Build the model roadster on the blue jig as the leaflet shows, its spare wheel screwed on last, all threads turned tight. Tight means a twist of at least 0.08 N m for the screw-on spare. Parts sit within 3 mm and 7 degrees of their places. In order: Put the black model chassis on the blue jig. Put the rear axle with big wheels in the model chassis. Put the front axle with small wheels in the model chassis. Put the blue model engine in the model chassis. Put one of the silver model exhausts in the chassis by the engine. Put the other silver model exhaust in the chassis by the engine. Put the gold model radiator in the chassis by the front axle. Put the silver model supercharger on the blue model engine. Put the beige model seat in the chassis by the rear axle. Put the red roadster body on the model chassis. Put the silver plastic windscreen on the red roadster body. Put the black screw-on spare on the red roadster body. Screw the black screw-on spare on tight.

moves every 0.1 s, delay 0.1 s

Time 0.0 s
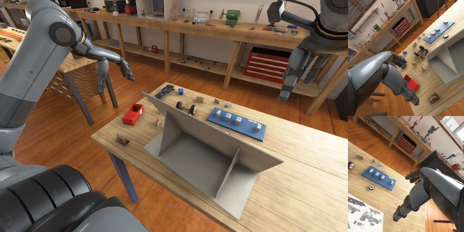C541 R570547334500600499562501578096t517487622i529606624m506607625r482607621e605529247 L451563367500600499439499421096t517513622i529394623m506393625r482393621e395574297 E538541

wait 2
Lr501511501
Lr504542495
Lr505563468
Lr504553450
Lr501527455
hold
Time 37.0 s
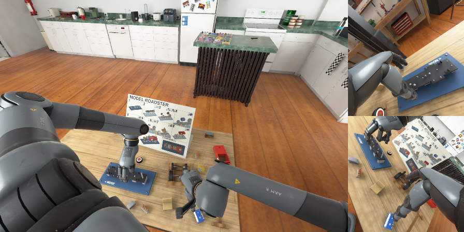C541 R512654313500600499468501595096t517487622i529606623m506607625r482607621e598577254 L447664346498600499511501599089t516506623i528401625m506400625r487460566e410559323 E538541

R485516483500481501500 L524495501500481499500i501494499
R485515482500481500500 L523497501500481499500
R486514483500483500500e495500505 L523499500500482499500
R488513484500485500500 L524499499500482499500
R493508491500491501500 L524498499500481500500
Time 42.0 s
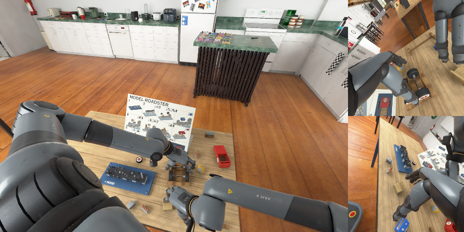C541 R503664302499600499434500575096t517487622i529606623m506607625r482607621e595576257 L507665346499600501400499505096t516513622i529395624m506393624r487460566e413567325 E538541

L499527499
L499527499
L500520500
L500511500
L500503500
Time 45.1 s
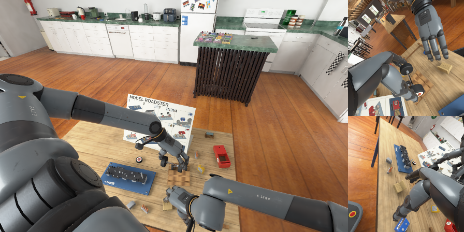C541 R503664302499600499434500575096t517487622i529606623m506607625r482607621e595576257 L497647345499600501407499535095t516507623i529396624m506396625r486458556e411548323 E538541

L481498499499520501500
L481500499499519501500
L481501499499518501500
L481502499500518501500
L481503499500519501500
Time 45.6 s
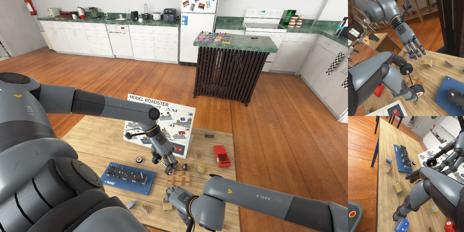C541 R503664302499600499434500575096t517487622i529606623m506607625r482607621e595576257 L486645344499600500426499567095t516507623i529396624m506396625r486458556e411547323 E538541

L481504499500519501500
L481505499500519501500
L482505499499519501500
L482504499499518501500
L481504499500518500500
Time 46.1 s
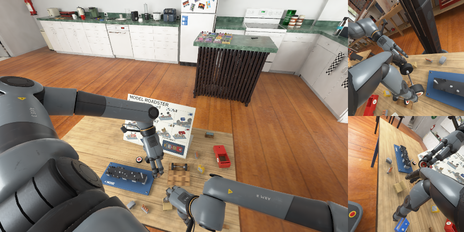C541 R503664302499600499434500575096t517487622i529606623m506607625r482607621e595576257 L476648344498600500455499589095t516507623i529396624m506396625r486458556e411550324 E538541

L481505498500519500500
L481505498500519501500
L481505499500518501500
L482507499500518501500e502501502
L482510499500519501500
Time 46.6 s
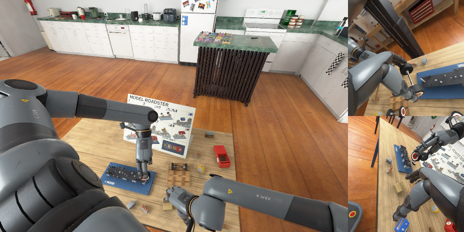C541 R503664302499600499434500575096t517487622i529606623m506607625r482607621e595576257 L465650343499600501489499599095t516507623i529396624m506396625r486458556e411552324 E538541

R500500500 L482517499500518500500
L482525499500517500500
L488530499500512501500
L495531499500505501500
L499521500
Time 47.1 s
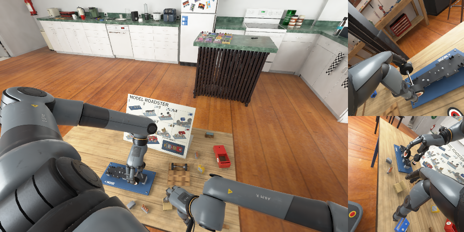C541 R503664302499600499434500575096t517487622i529606623m506607625r482607621e595576257 L456662343498600500520500598095t516507623i529396624m506396625r486458556e412558325 E538541

L500508500
L500501500501500500500
L500499499
hold
Lt501480502i499513503r500499500
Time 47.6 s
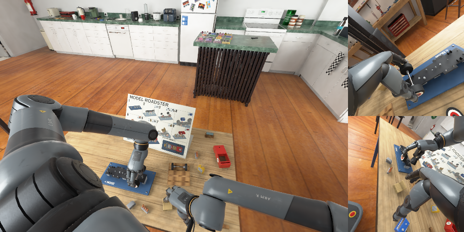C541 R503664302499600499434500575096t517487622i529606623m506607625r482607621e595576257 L456667343498600501521499598095t516507623i529396624m506396625r486458556e413563325 E538541

hold
hold
L500502502499500499500
L499504504
L500503503499501499500
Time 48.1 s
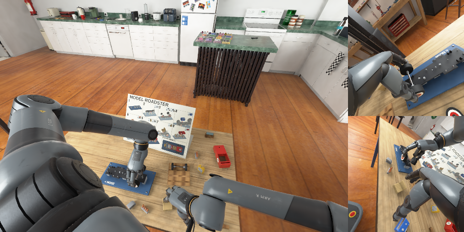C541 R503664302499600499434500575096t517487622i529606623m506607625r482607621e595576257 L456668343499600500521500598095t516508623i529397624m506397625r486457556e413563325 E538541

L500501501
L500503500
L500507500
L500509500
L500508499
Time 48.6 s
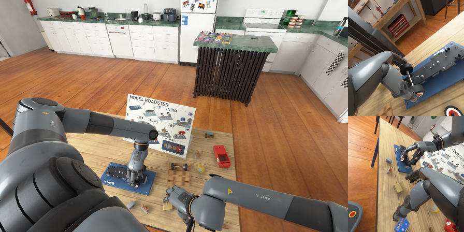C541 R503664302499600499434500575096t517487622i529606623m506607625r482607621e595576257 L456670344500600499522501598095t516508623i529397624m506397625r486457556e414565325 E538541

L500504500
L500501500
hold
hold
hold
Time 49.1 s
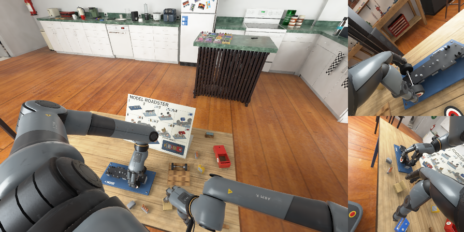C541 R503664302499600499434500575096t517487622i529606623m506607625r482607621e595576257 L456672344499600499522501598095t516508623i529397624m506397625r486457556e414567326 E538541

Lt498505499i501493498m500492499
Lt499504499i501492497
Lm500492498
Lt499507497m500492498
Lt499506498i500496498m500495499
Lm500498500
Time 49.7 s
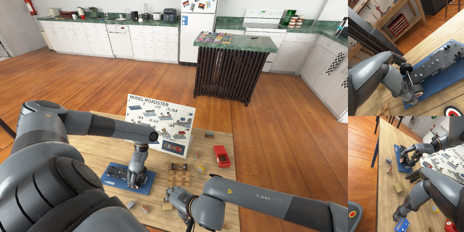C541 R503664302499600499434500575096t517487622i529606623m506607625r482607621e595576257 L456672344500600499522501598096t515514621i530390622m506386623r486457556e414567325 E538541

Lt500500501m500499501
Lt500499500
hold
hold
Lt500500501
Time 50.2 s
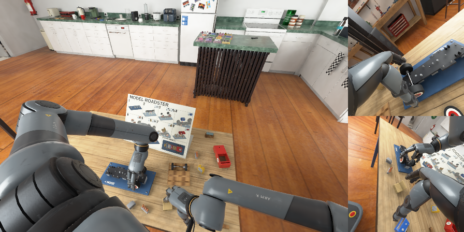C541 R503664302499600499434500575096t517487622i529606623m506607625r482607621e595576257 L456672344500600499522501598096t514516620i530390622m506384624r486457556e414567325 E538541

L500494500t500499501
L500483500t500499501
L500481500t500501500
L500490499t500501500
hold
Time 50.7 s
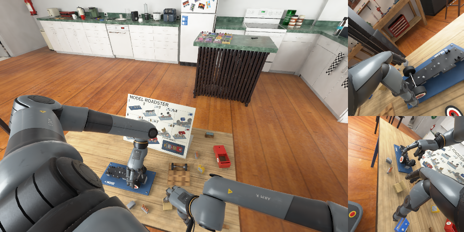C541 R503664302499600499434500575096t517487622i529606623m506607625r482607621e595576257 L456667344499600500522500598096t514516620i530390622m506384624r486457556e413563325 E538541

hold
hold
hold
R500490500 L504488501500496500500t503494502i499507503m500512501r500503511
R500479499 L509479502500491500500t503492503r500503510
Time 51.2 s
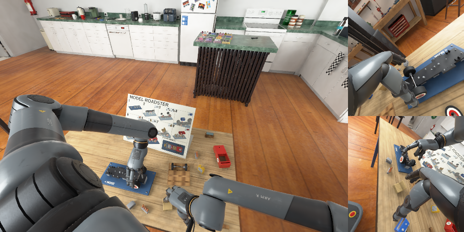C541 R503663302499600499434500575096t517487622i529606623m506607625r482607621e595576257 L456666344499600499521501598096t514516620i530390622m506384624r486457556e413562325 E538541

R500470499 L513483504500487500500t502495502r500501507
R499467500 L517493505500484500500r500500503
R500472500 L518498506500483500500
R500479500 L518500506500483500500
R500488500 L518501505500482500500
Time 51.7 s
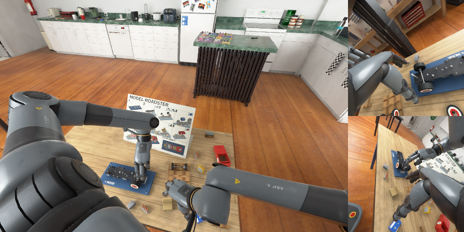C541 R503648302499600499434500575096t517487622i529606623m506607625r482607621e598567258 L464660347499600500494500600096t517510623i529397624m506396625r487460567e413560326 E538541

L518501505500482500500
L518500505500483500500
L518500505500483500500
L518501505500483500500e502499502
L518501505500482499500
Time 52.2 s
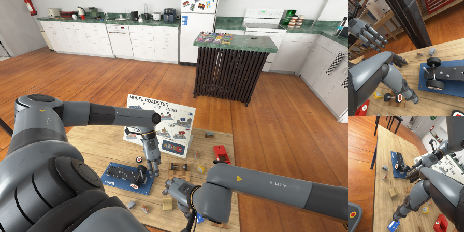C541 R503646302499600499434500575096t517487622i529606623m506607625r482607621e599564258 L474660350499600499461500592096t517510623i529397624m506396625r487460567e414563326 E538541

L518500506501482499500
L517500505500483500500
L517500505500483500500
L518500506500483500500
L518501505500483500500
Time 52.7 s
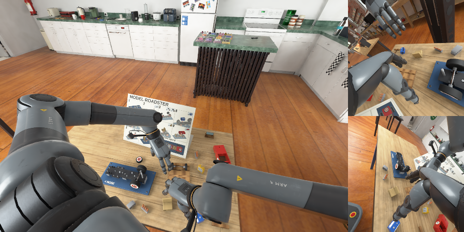C541 R503646302499600499434500575096t517487622i529606623m506607625r482607621e599564258 L484661353499600499432500574096t517510623i529397624m506396625r487460567e415563327 E538541

L519501505501483499500
L518500505501483499500
L518500505500482499500
L518500505500482500500
L518501505500483500500
